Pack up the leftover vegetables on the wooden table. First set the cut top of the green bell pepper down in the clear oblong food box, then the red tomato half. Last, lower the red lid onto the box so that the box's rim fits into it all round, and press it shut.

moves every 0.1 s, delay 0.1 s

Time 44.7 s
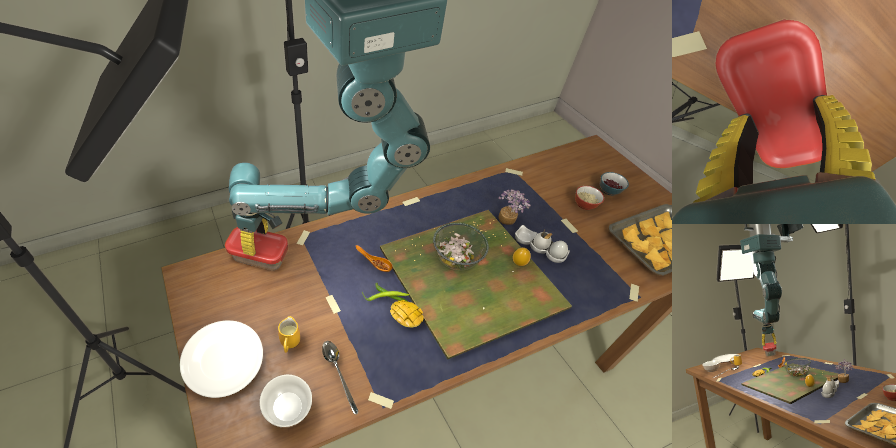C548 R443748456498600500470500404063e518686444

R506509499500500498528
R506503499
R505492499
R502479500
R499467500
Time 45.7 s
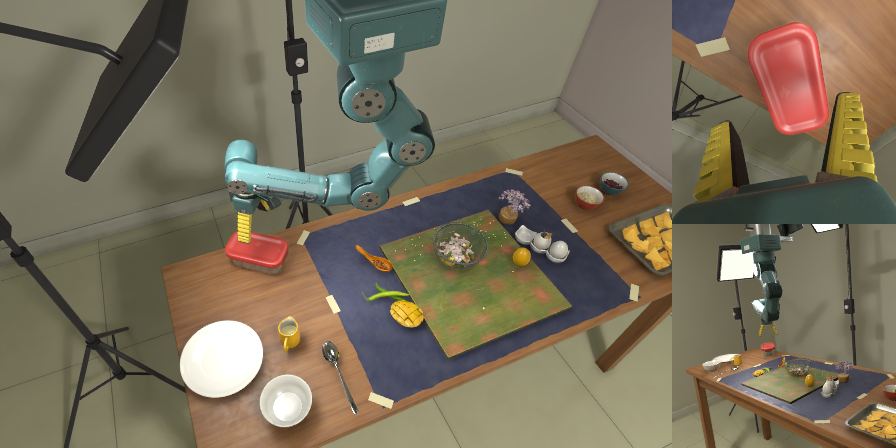C548 R444729456500600501470500404092e518683444

R500494500
hold
hold
hold
hold
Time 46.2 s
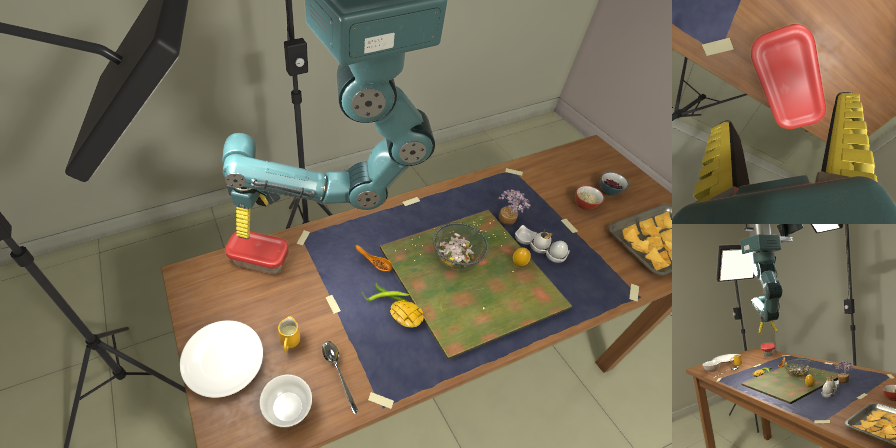C548 R444726456500600500470501404092e517682444

hold
hold
hold
hold
hold
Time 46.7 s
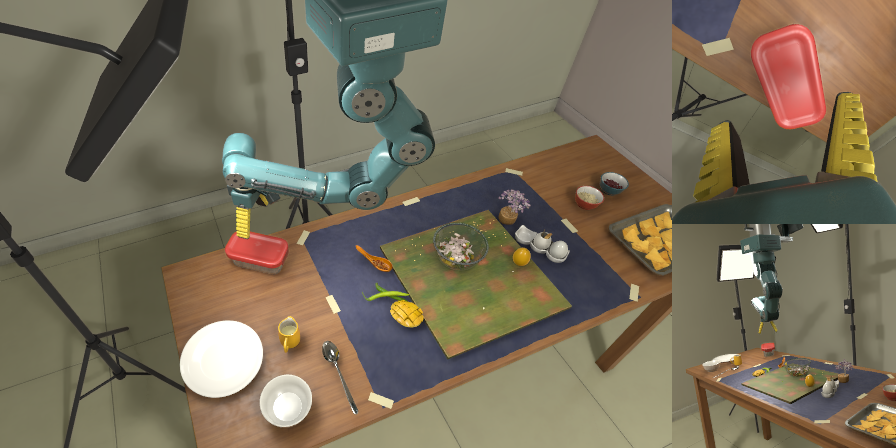C548 R444726456500600500470501404092e517682444

done
